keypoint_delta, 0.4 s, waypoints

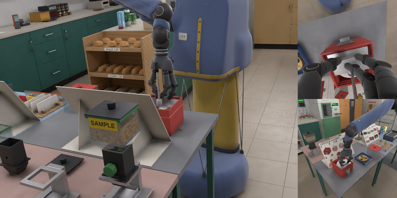R 15 515 1360, -5 99 -12, 73 -5 -69, 22, tips 0 -28 176, 15 31 178, -15 1 176. Base. Camera 654, -3 36 93, 100 9 0

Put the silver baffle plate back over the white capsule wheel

R501497500475502523523499478t500488500i500511500m500530502
